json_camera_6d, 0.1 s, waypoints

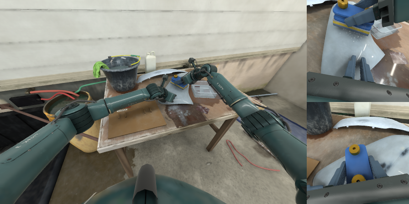R 172 -146 691, -48 4 87, 73 -54 43, 55. L 118 -39 638, 57 4 82, 72 45 -53, 13. Base. Camera 435, 0 -77 -64
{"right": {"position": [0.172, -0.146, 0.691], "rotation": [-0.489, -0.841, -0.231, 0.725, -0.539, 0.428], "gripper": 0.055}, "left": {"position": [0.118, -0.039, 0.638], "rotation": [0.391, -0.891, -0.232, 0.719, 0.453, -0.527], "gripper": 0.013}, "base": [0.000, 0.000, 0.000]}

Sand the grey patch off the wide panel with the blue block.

{"right": {"position": [0.163, -0.110, 0.669], "rotation": [-0.462, -0.835, -0.298, 0.726, -0.549, 0.413], "gripper": 0.040}, "left": {"position": [0.118, -0.030, 0.645], "rotation": [0.404, -0.892, -0.205, 0.718, 0.447, -0.533], "gripper": 0.012}, "base": [-0.001, 0.000, 0.000]}
